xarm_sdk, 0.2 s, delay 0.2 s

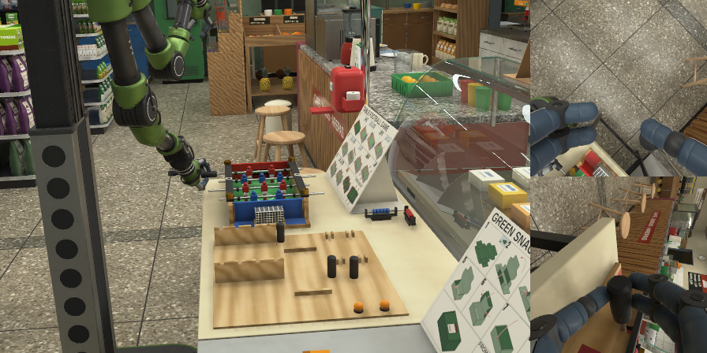R 278 327 866, 38 85 -36, -2 40 92, 16, tips 0 -16 145, 12 17 146, -12 18 147. L 266 706 1303, -22 26 -94, 76 65 0, 36, tips 0 27 129, 12 -26 130, -12 -26 131. Base. Camera 340 -1879 1559, 6 95 -31, 100 -8 -4
right.set_servo_cartesian([277.5, 327.4, 866.0, 111.3, 9.8, 159.5])
right.set_gripper_position(111)
right.move_thumb(0.0, -16.0, 144.7)
right.move_index(11.5, 17.3, 146.3)
right.move_middle(-11.5, 17.7, 146.7)
left.set_servo_cartesian([265.9, 706.0, 1303.1, 179.8, -19.8, 130.6])
left.set_gripper_position(244)
left.move_thumb(0.0, 27.4, 129.2)
left.move_index(11.5, -25.8, 130.4)
left.move_middle(-11.5, -25.8, 130.7)
base.move(0.0, 0.0, 0.0)

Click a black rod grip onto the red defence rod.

right.set_servo_cartesian([277.5, 327.3, 865.7, 111.3, 9.7, 159.6])
right.set_gripper_position(160)
right.move_thumb(0.0, -20.2, 145.1)
right.move_index(11.5, 21.7, 146.8)
right.move_middle(-11.5, 22.0, 147.0)
left.set_servo_cartesian([265.9, 706.1, 1303.0, 179.8, -19.8, 130.6])
left.set_gripper_position(241)
left.move_thumb(0.0, 27.5, 129.1)
left.move_index(11.5, -25.9, 130.3)
left.move_middle(-11.5, -25.8, 130.0)
base.move(0.1, 0.0, 0.0)
